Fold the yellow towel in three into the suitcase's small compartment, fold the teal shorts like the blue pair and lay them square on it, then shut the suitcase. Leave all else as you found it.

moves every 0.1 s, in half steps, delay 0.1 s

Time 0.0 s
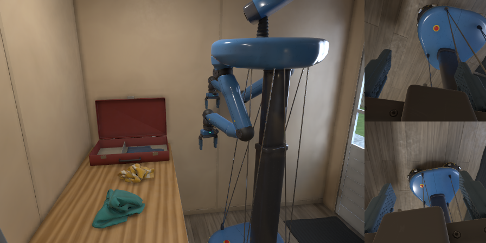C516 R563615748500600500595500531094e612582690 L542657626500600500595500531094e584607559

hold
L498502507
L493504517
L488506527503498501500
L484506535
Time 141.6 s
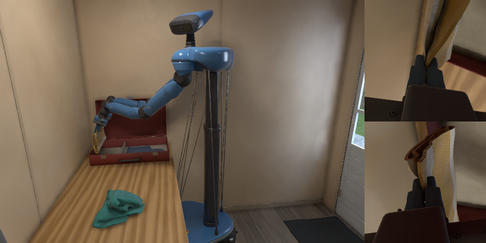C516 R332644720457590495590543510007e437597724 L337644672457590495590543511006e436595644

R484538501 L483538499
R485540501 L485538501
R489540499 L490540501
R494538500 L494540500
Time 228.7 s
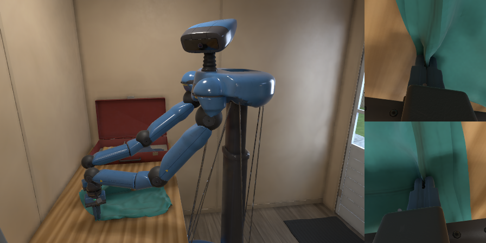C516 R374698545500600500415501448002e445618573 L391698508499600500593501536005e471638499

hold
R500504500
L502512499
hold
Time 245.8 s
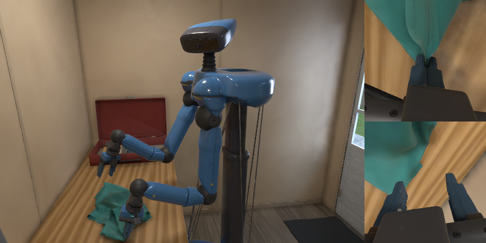C516 R393659539463593497438473427058e474644576 L436690466470595497595530514005e526658493

R490520470511470494500
R491522471510470492500
R493524471508468493500
R493524471508468493500
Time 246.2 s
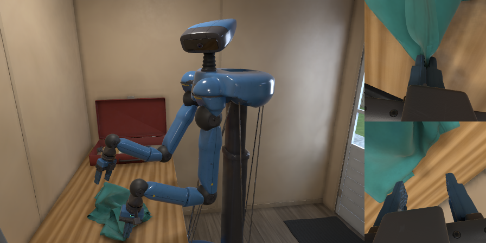C516 R391664532469595496457482412058e470642573 L436690466470595497595530514005e526658493

R493524473508468493500
R493526473508468493500
R493528473508470493500
R493528473510470492500
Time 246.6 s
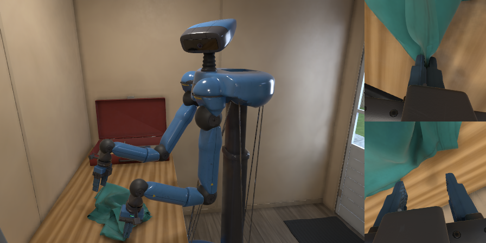C516 R389670526475597496479490403058e467638569 L436690466470595497595530514005e526658493

R494528475508470493500
R494526477506472494500
R496522480506478494500
R497518484505482496500
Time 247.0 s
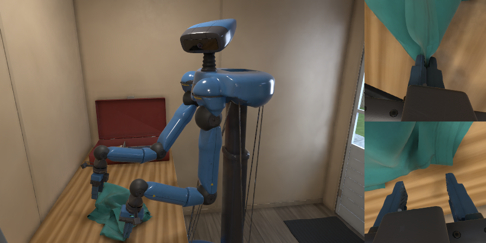C516 R388677520481598497501497400058e463633566 L436690466470595497595530514005e526658493

R496512489503486497500
R500510494503490497500
R499504496502494499500
hold
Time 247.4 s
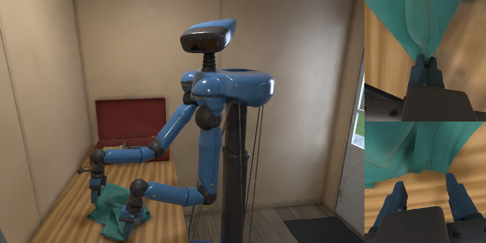C516 R387679518484599499510500401058e462631564 L436690466470595497595530514005e526658493

hold
hold
R502500499500504500500
R501502497499508498500
R501504496499512496500
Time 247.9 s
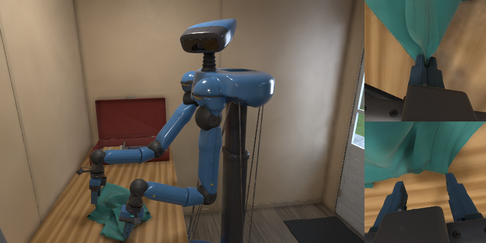C516 R387680518484599499509500400058e461631564 L436690466470595497595530514005e526658493

R501508496497514497500
R500512494497516497500
R500516494498516494500
R501520496498516494500
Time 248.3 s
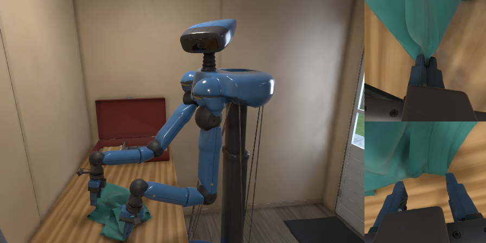C516 R387682517487599499497499400058e460629563 L436690466470595497595530514005e526658493

R501524496499518496500
R501526496499516496500
R499528496497514497500
R499534498499512496500
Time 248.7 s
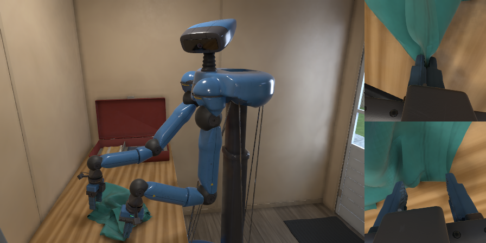C516 R387688516491600499485498401058e458627562 L436690466470595497595530514005e526658493

R500538500499508496500
R499534498499506498500
R500524500
R500512500500502500497
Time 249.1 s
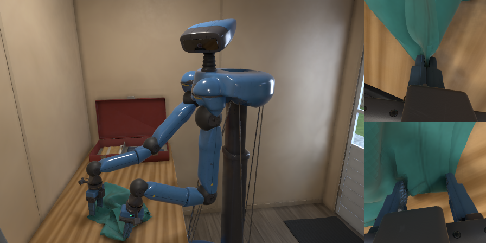C516 R387696515493600499479498402058e456624561 L436690466470595497595530514005e526658493

hold
hold
hold
hold
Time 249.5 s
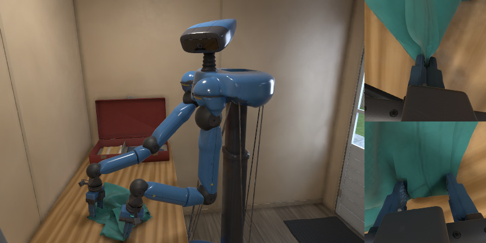C516 R387696516493600499478498402055e456624561 L436690466470595497595530514005e526658493

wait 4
R500502500
hold
hold
R500500500
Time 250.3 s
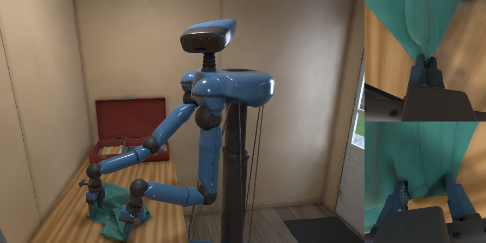C516 R387697516493600499478498402055e456624560 L436690466470595497595530514005e526658493

R500502500
hold
hold
R502502499
hold
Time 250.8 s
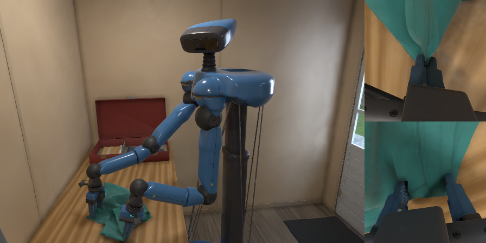C516 R387697515493600499478498402055e456623560 L436690466470595497595530514005e526658493

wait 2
R500500500
R500502500
R500502500
R500502500
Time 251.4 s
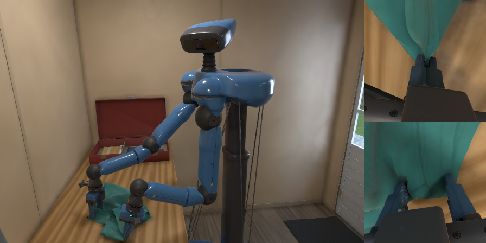C516 R387698515493600499478498402055e456623560 L436690466470595497595530514005e526658493

R500504500
hold
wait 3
R500502500500500500490
R500504500500500500490
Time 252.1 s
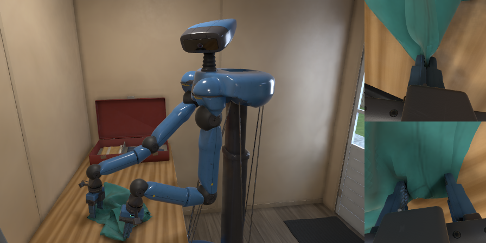C516 R387698515493600499478498402055e455623560 L437690466470595497595530514005e526658493

R500504500498500501490
hold
R500504500500500500490
R500504500500500500490
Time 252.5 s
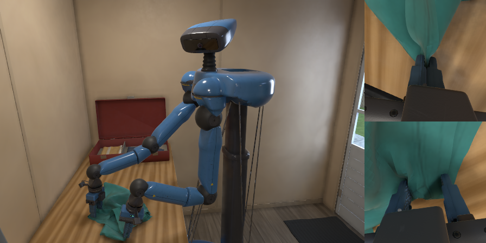C516 R387698516493600499478498402040e455623560 L437690466470595497595530514005e526658493

R500506500500500500490
R500506500500500500490
R502506499500500500490
R502506499500500500490
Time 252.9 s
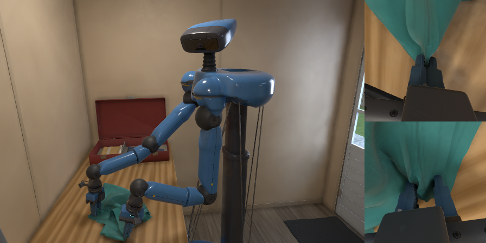C516 R387698515493600499478498402021e455622560 L437690466470595497594530514005e526658493

R500506500500500500490
R501506502500500500492
R503506501500500500494
R503506501500500500495
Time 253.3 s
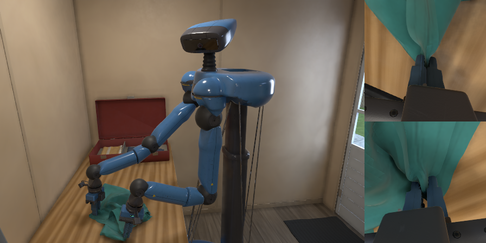C516 R387698515493600499478498402009e455622560 L437690466470595497594530514005e526658493

hold
hold
R501508502
hold
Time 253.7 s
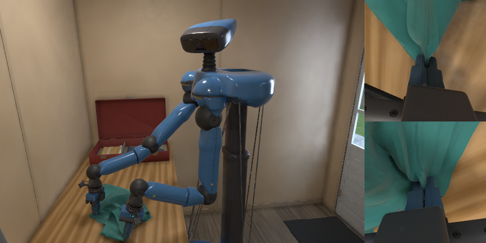C516 R386698515493600499478497402006e455622560 L437690466470595497594530514005e526658493

hold
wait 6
R503506501
R503500501e503496501 L500494500e500492500
R501490502e501484502 L500482500e500482500
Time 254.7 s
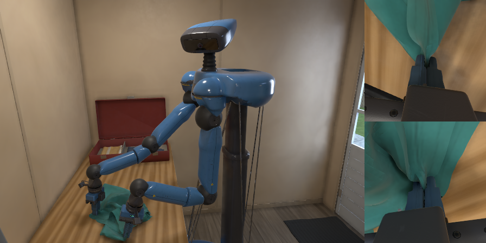C516 R387698515493600499478498402006e455622560 L437689466470595497595530514005e526658493

R501476502e501470502 L500470500e500470500
R501460502e501464502 L500460500e498462501
R503450501e503464503 L502452499e497460499
R502448499e503466503 L502450499e497460499
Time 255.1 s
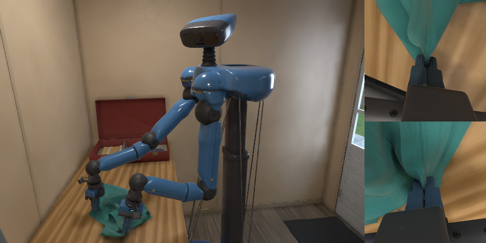C516 R387690516493600499478498402006e456615560 L436681466470595497595530514005e525650493

R499454498e501462502 L500456500e497460499
R500460500e500460500 L500460500e498460501
R500464500e500460500 L500464500e500460500
R500462500e500460500 L500462500e500460500
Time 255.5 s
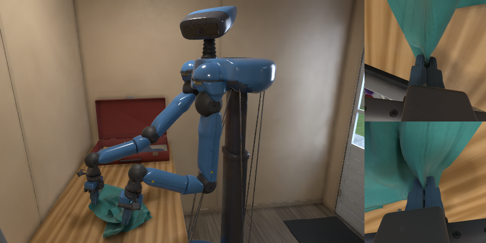C516 R387681515493600499478498402006e456606560 L436671466471596497595530514005e525641493

R500458500e500460500 L500458500e500460500
R500458500e500460500 L502458499e500460500
R500462500e500460500 L502462499e500460500
R500462500e500462500 L500464500e500460500
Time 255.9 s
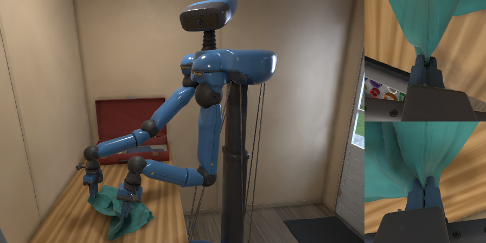C516 R387672515493600499478498402006e456597560 L437662466470595497595530514005e525632493

R500460500e501462502 L500460500e500460500
R502462499e500462500 L501460502e500460500
R503460501e500462500 L501460502e500460500
R501458502e500460500 L502460499e500460500
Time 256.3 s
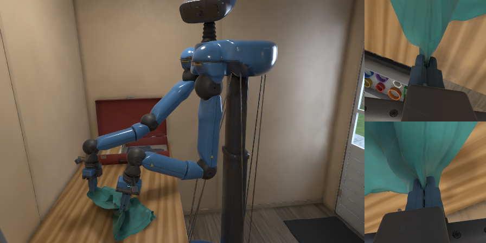C516 R387663515493600499478498402006e456589560 L436654466471596497595530514005e525623493

R500462500e498458501 L502462499e500460500
R500470500e497456499 L500470500e503460501
R500480500e497466499 L500480500e503470501
Re498486501
